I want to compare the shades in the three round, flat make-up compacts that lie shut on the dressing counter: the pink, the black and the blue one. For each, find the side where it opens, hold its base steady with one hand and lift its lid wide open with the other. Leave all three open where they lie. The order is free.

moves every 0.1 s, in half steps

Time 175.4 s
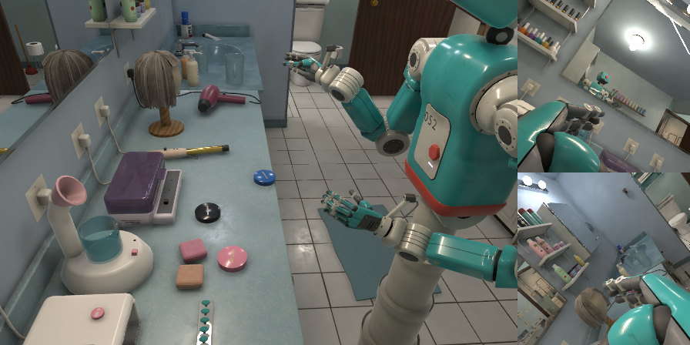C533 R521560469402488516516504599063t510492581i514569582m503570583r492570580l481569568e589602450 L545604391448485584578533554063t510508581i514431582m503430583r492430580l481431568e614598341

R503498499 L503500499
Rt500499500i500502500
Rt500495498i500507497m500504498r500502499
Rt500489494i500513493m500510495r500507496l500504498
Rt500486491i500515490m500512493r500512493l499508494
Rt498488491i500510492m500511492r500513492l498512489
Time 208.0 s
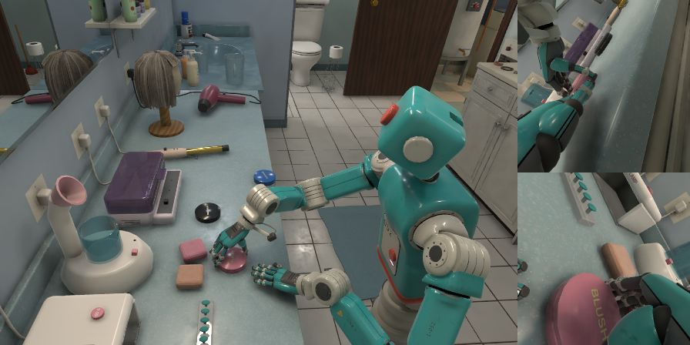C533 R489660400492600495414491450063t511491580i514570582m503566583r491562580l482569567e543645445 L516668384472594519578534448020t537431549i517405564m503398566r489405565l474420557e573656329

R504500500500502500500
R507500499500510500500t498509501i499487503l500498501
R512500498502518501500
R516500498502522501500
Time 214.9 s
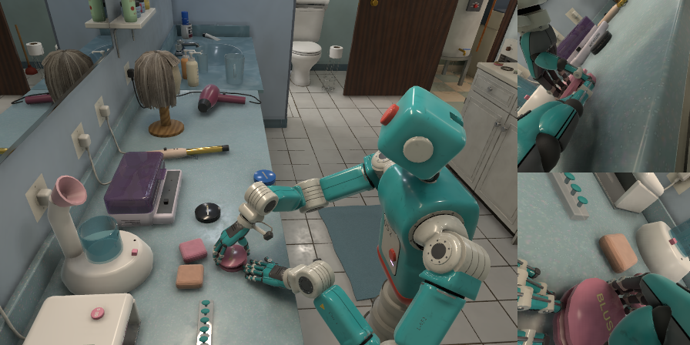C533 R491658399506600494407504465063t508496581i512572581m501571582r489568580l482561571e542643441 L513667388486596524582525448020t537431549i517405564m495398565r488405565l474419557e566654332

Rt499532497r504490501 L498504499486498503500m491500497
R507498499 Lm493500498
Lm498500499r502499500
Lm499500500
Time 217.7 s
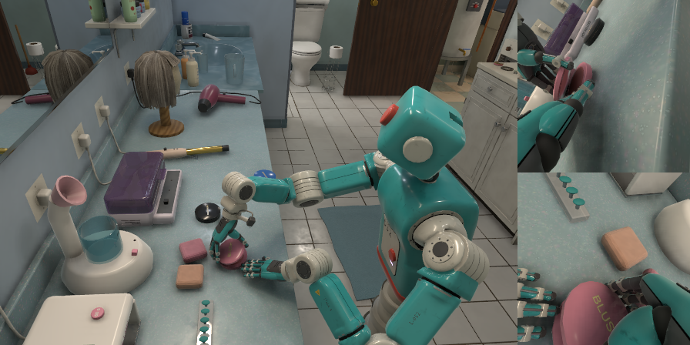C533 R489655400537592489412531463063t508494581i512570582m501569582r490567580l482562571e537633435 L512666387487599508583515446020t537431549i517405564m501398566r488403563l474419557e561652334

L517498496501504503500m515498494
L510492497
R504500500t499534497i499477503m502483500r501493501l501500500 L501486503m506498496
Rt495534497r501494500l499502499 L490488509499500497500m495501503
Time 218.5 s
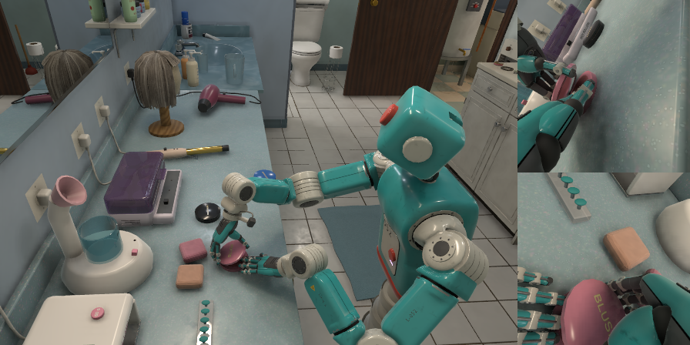C533 R490655399537592489412531463063t509494581i513570582m502569583r490567580l482561571e537633435 L510665389489599507582513445020t537431549i517405564m506397565r488403563l474419557e559651336

L502508501i500502502m498500501
Li500501501m497502502
Li501500500m497503503
Lm497503504r500501501
Li500501501m497504505
Lm497504505
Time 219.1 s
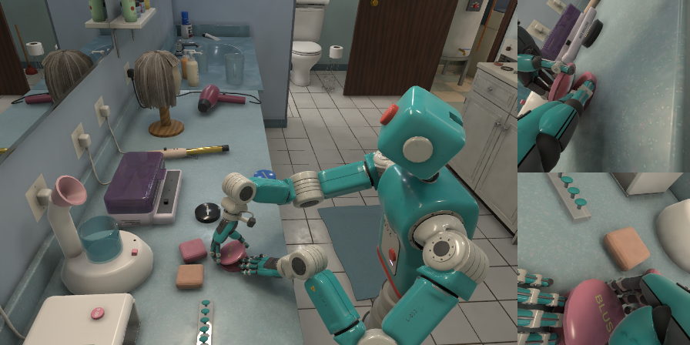C533 R490655399538592489412531463063t506494581i513570582m502569583r491567580l482561571e537633435 L510665389489599507582513445021t537431549i518404563m504397565r489403563l474419557e559652336

Rt499517502i499489503m501490501r501496501l500501500
Rt500499500i500501500m499500500r499500500l500499500 Lm497505505r500502502
Rt500498500i500502499m500502499r500502500l500502499 Lm497505506
Rt500497499i500504497m500504497r500504499l500504498 Li500502501
Rt501493497i500511493m501509494r501509496l500511494 Lm497505506
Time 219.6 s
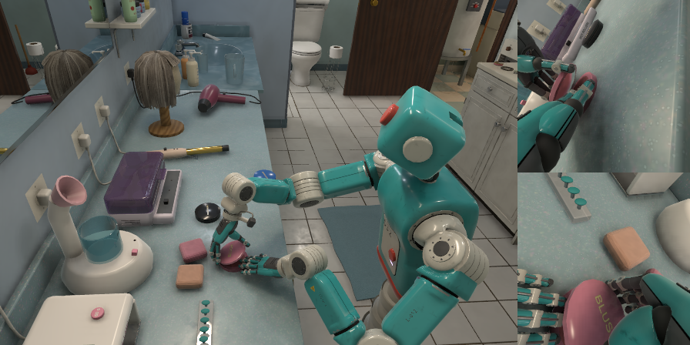C533 R490655399538592489412531464063t506490580i513573581m502572582r490570580l482563570e537633435 L510665389489599507582513445020t537431549i517405563m503397565r488404564l474419557e559652336

Rt504489494i500513491m501511493r501509495l499514491 Li500502502r500502502
Rt503493496i501510493m501505497r501507496 Lm497506506
Rt504497498i501502498l500505496 Lm497506507
Rt502501500i501499500l500502498 Lr500502503
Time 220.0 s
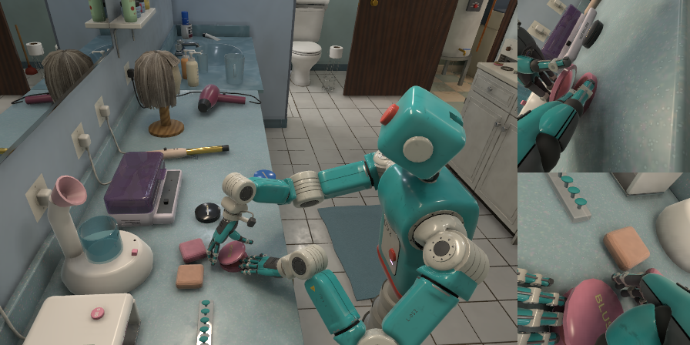C533 R490655399538592489412531464063t509481575i513582575m503581576r491579575l481576562e537633435 L510665389488599507582514445020t537431549i517406564m503397566r488404564l474419557e559651336

Rt501501500i500499500 L503504499m497506506r500502502
Rt499501500 Lm497506506
Li501502502
Lm497507507r500502502
Lr500501502
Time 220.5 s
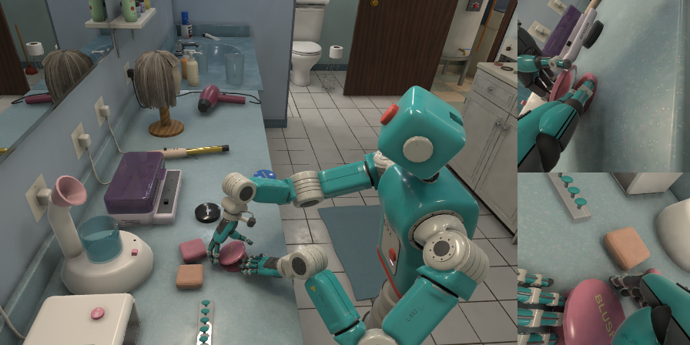C533 R490655399538592489412531463063t510483576i513579578m503580577r492579575l481577562e537633435 L510665389488599507582514445019t537431549i518406564m503398566r488405564l474419557e559652336

R504498500500494506500
R506498500497484518500 Li500501502m497508507r500502502
R506496500494478526500
R507496499493474527500 Lm497508508
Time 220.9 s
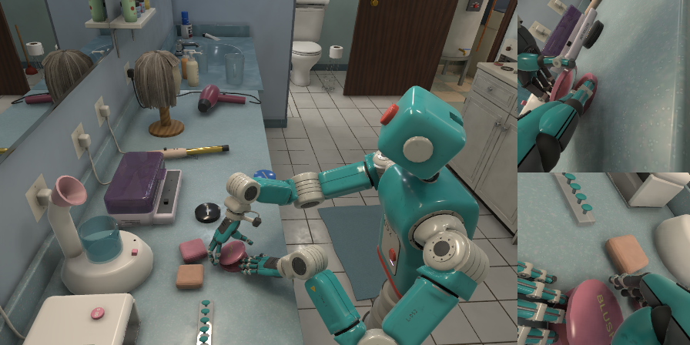C533 R490655399528595490413521455063t510483576i513579578m503580577r492579575l481577562e538636437 L510665389488599507582514445019t537431549i518406564m503398566r488405565l474419557e559652336

R505496498495474528500 Li501501501
R505496498494474530500 Li501500500
R505494498495478533500
R506494496495486535500
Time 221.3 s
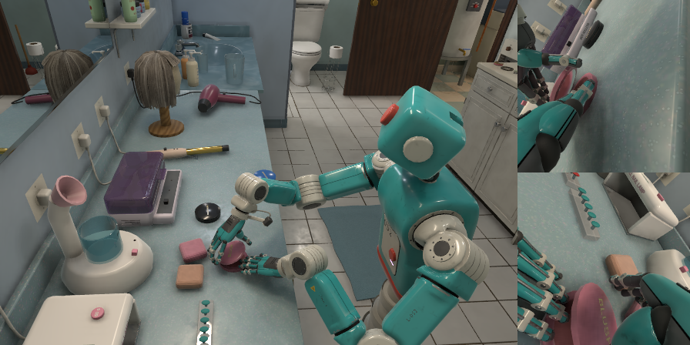C533 R490654399509599491421501439063t510483576i513579578m503580577r492579575l481577562e540641442 L510665389488599507582514445020t537431549i518405564m502398566r488405564l474419557e559652336

R507492492496492537500
R507492492495496539500 Lr501502502
R507492492495496539500 Lm498509509
R506492491495496539500 Lr501502503
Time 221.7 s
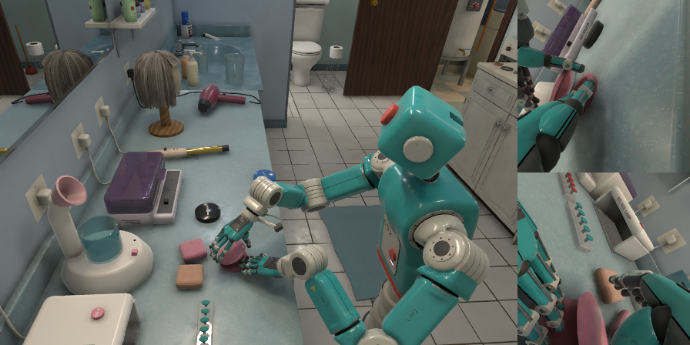C533 R490653397482597487426478436063t510483576i513579578m503580577r492579575l481577562e544647445 L510665389488599507582514445020t537431549i518405564m502398566r488405564l474419557e559652336

R505490489497496540500
R503490488499494539500 Li499500500r501502502
R496482488503492536500 Lr500501501
R486472486507488531500 Lm498509509
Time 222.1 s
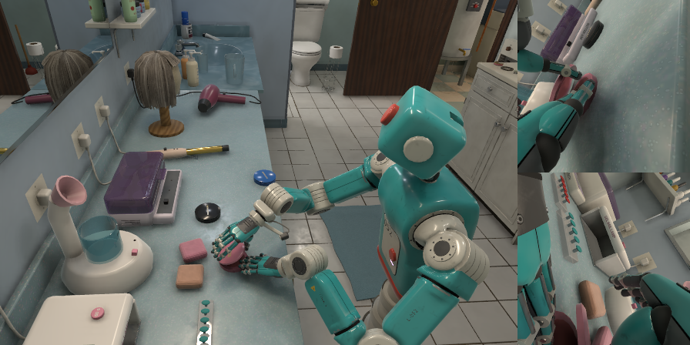C533 R490650395456589486438459433063t510482576i513579578m503580577r492579575l481577562e548650447 L510665389488599507582514445020t537431549i517405564m502398566r488405565l474419557e559652336

R473464487511484522500 Lm499510509
R461466489511482509500 Lr501501502
R451472493515482495500 Lm500510510
R443482496518480488500 Lr501502502
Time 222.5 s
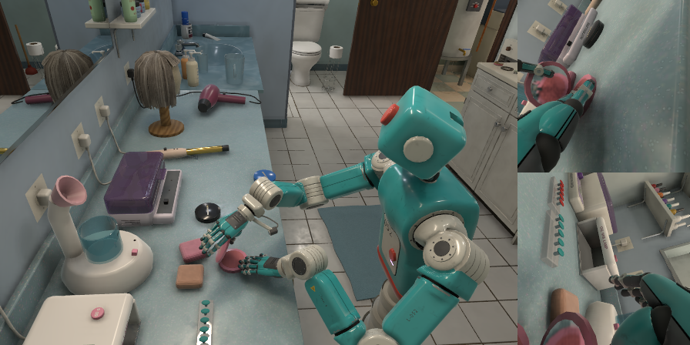C533 R483644393450586487450459424063t510482576i513579578m503580577r492579575l481577562e541642444 L510665389488599507582514445020t537431549i517405564m502398566r488404565l474419557e559652336

R444492501517478485500 Lm500510510r501503503
R446504504512476486500
R462508504506482490500 Lm501510509r501501501
Lr501501500
